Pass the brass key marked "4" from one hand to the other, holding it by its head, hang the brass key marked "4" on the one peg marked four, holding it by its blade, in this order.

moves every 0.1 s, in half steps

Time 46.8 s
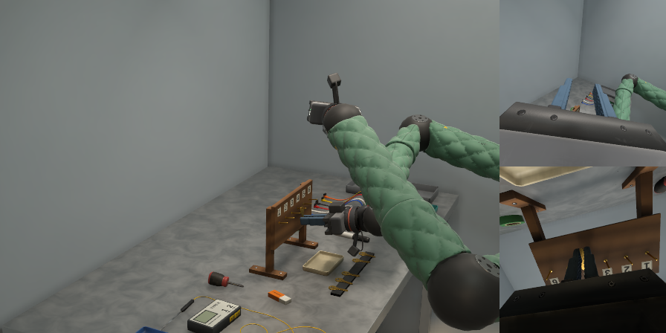C517 R537672680413519545455500411007e636632767 L547587652493503600599512507040e587622483

R497498502
hold
hold
hold
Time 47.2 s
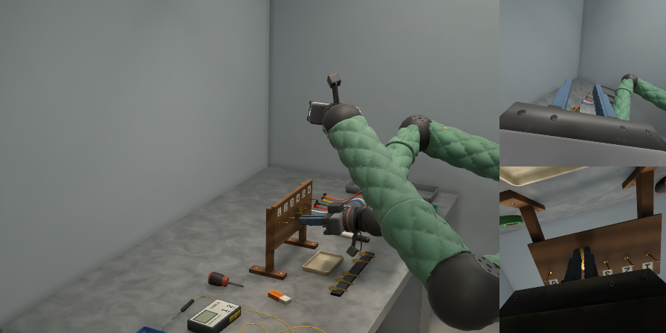C517 R536672680413519545455500411007e636632767 L547587652493503600599512507040e587622483

hold
hold
hold
hold
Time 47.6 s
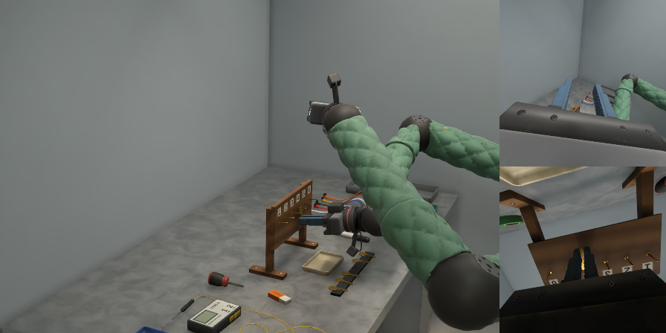C517 R536672680412519545455500411007e636632767 L547587652493503600599512507040e587622483

R503498500500500500533
hold
hold
hold
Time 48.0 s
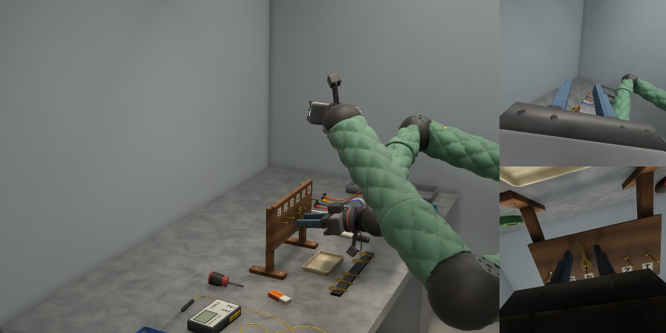C517 R536673680413519545455500411040e636632767 L547587652493503600599512507040e587622483

hold
hold
hold
R509494498
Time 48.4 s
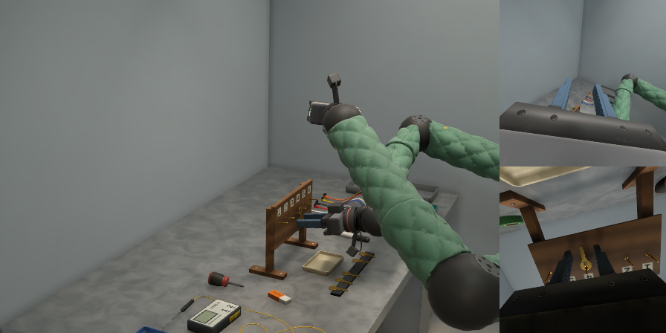C517 R536673680413519545455500411040e636632767 L547587652493503600599512507040e587622483

R518494494
R530490487
R543488480
R556484472
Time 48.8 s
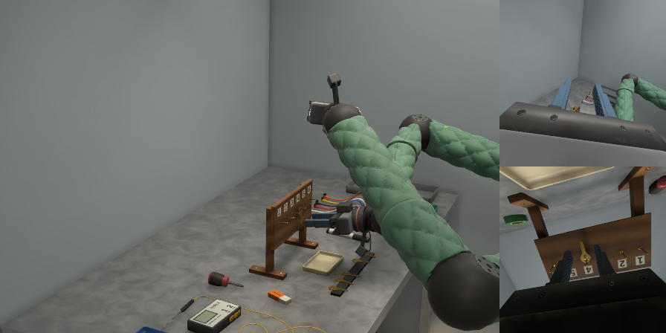C517 R543671677412519545455500411040e636632767 L547587652493503600599512507040e587622483

R568484468
R568484468
R559486472
R544488479
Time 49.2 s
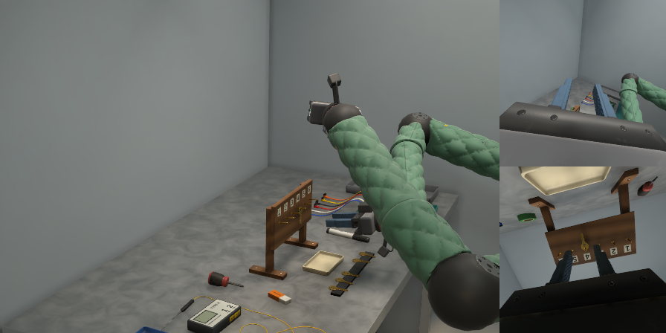C517 R556668670412519544455500411040e635630765 L547587652493503600599512507040e587622483

R527492486e493496490
R512496496
hold
R503498500
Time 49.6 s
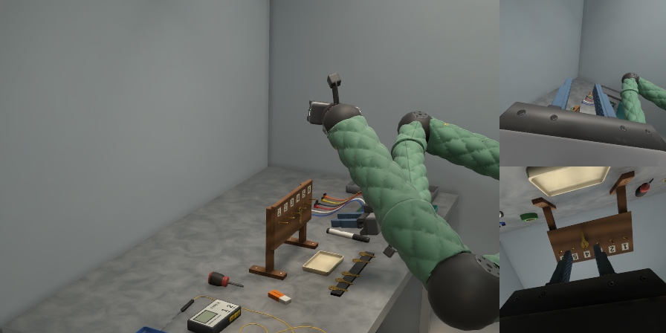C517 R558668669412519545455500411040e635629764 L547587652493503600599512507040e587622483

hold
hold
hold
hold
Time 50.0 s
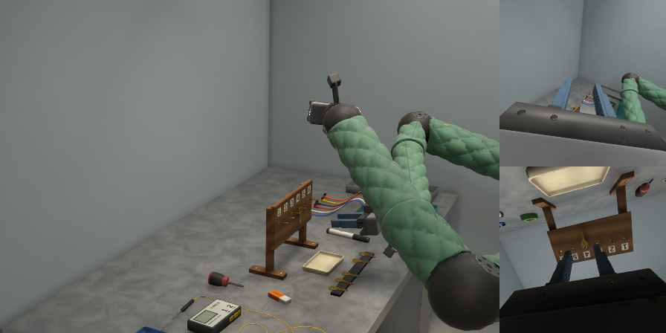C517 R558668669413519545455500411040e634629764 L547587652493503600599512507040e587622483

hold
hold
hold
hold
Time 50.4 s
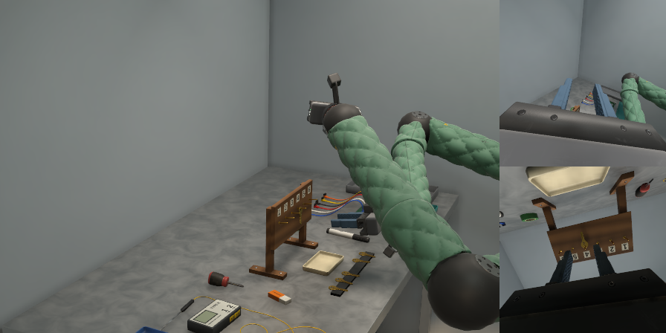C517 R558668669413519545455500411040e634629764 L547587652493503600599512507040e587622483

hold
hold
hold
hold
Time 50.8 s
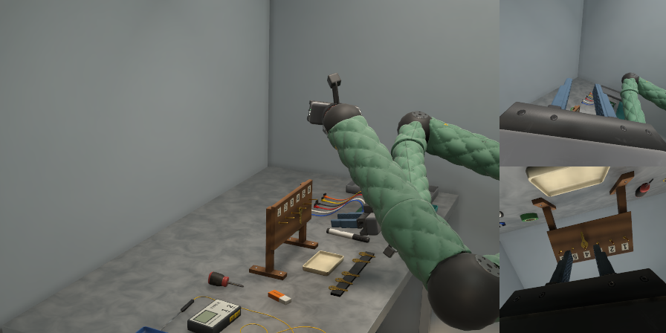C517 R558668669413519545455500411040e634629764 L547587652493503600599512507040e587622483

hold
hold
hold
hold
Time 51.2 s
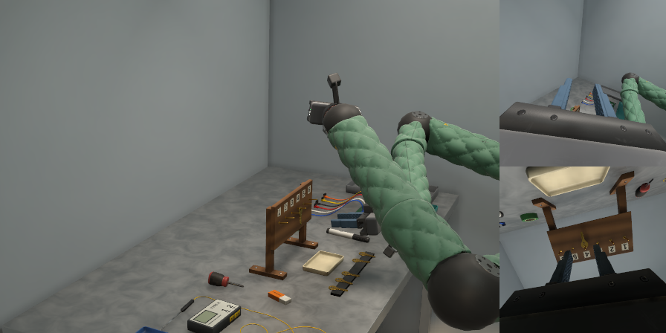C517 R558668669413519545455500411040e634629764 L547587652493503600599512507040e587622483

hold
